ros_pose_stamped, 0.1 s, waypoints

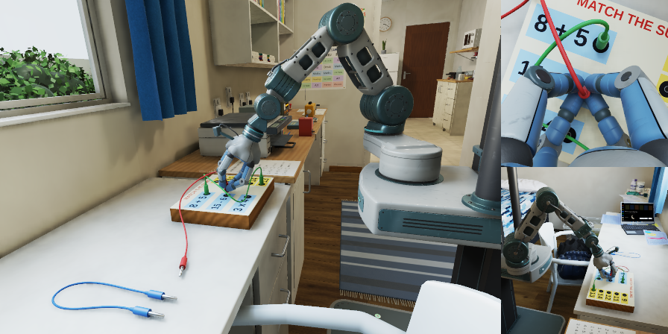R 555 51 833, 47 19 -86, -30 -88 -36, 10, tips 0 -14 157, 14 0 156, 0 15 156, -15 0 156. Base. Camera 198 800 1140, 33 -90 -30, -94 -33 -5
pose: {position: {x: 0.5551, y: 0.0513, z: 0.8331}, orientation: {x: -0.946, y: 0.192, z: -0.218, w: 0.145}}
gripper: {position: 0.0096}
thumb: {thumb_x: 0.0000, thumb_y: -0.0140, thumb_z: 0.1567}
index: {index_x: 0.0137, index_y: 0.0000, index_z: 0.1562}
middle: {middle_x: 0.0000, middle_y: 0.0147, middle_z: 0.1564}
ring: {ring_x: -0.0149, ring_y: 0.0000, ring_z: 0.1560}
base: {forward: 0.0000, left: 0.0000, turn_left: 0.000}

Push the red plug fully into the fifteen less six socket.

pose: {position: {x: 0.5551, y: 0.0513, z: 0.8151}, orientation: {x: -0.947, y: 0.191, z: -0.216, w: 0.141}}
gripper: {position: 0.0000}
thumb: {thumb_x: 0.0000, thumb_y: 0.0005, thumb_z: 0.1482}
index: {index_x: -0.0084, index_y: 0.0000, index_z: 0.1422}
middle: {middle_x: 0.0000, middle_y: -0.0081, middle_z: 0.1426}
ring: {ring_x: 0.0069, ring_y: 0.0000, ring_z: 0.1430}
base: {forward: 0.0004, left: 0.0000, turn_left: 0.000}
